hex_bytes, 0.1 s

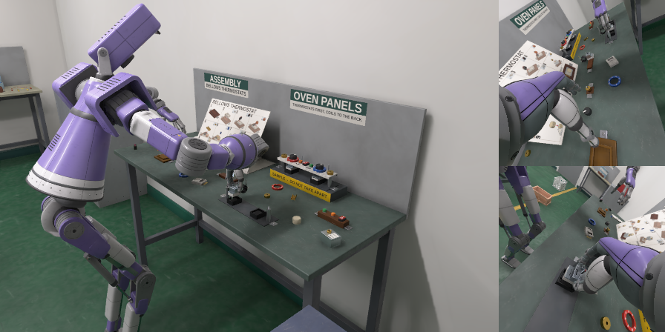R -56 625 1331, 0 100 0, -64 0 76, 25, tips 15 27 124, 23 66 126, 6 67 125, -10 43 56. L -385 540 1754, 0 100 0, -94 0 33, 96, tips 15 12 123, 21 -106 124, 4 -106 125, -13 -107 122. Base. Camera 1493, 0 37 93, 100 0 0

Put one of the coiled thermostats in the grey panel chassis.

8018028137DD81481DE45800800800800800800800800800800800800800800800800800800000800800800800800800800800800800800800800800800
